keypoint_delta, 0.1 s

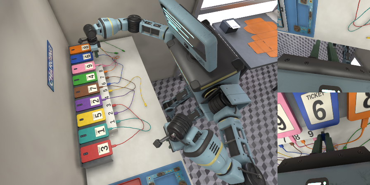R -317 899 891, 0 100 -2, -28 2 96, 11. L 143 765 201, -1 100 -2, -27 2 96, 23. Base. Camera 1857, 0 85 53, 100 0 0

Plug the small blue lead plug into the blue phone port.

R490499503497500511503500489 L500500500 B500500500
